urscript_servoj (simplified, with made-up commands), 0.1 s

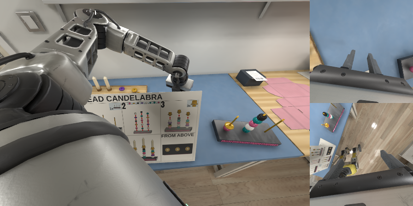R joints -9 137 38 86 -42 110 -154, 346 -313 523, 0 0 -100, 0 -100 0, 110. L joints 99 53 -118 108 -115 62 77, 493 261 120, 37 9 -93, 23 -97 0, 37. Torso joints 465. Base. Head 44 48. Camera 97 55 517, 48 47 -74, 70 -72 0
right: servoj([-0.1570, 2.3903, 0.6699, 1.5071, -0.7277, 1.9190, -2.6901])
right: rq_move(0)
left: servoj([1.7263, 0.9208, -2.0593, 1.8842, -2.0017, 1.0765, 1.3512])
left: rq_move(168)
set_torso([0.465])
set_base([0.000, 0.000, 0.0000])
set_head([0.7687, 0.8329])

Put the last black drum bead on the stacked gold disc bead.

right: servoj([-0.1570, 2.3901, 0.6698, 1.5082, -0.7283, 1.9181, -2.6900])
left: servoj([1.7462, 1.1322, -2.1023, 2.0162, -2.0447, 1.0192, 1.1429])
set_base([0.000, 0.000, -0.0001])
set_head([0.7675, 0.8321])
